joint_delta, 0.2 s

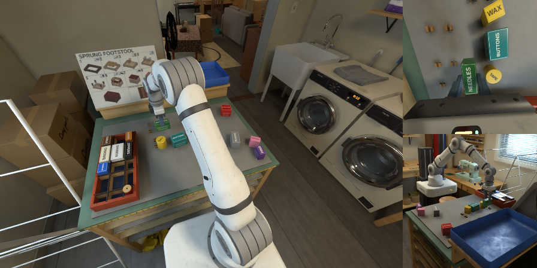R joints -13 43 80 0 56 101, 676 142 128, 1 0 -100, -100 -4 -1, 32. Torso joints 544. Base. Camera 0 126 715, 65 -20 -73, -30 -95 0

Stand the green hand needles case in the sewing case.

R469453559501488415497 B500500500
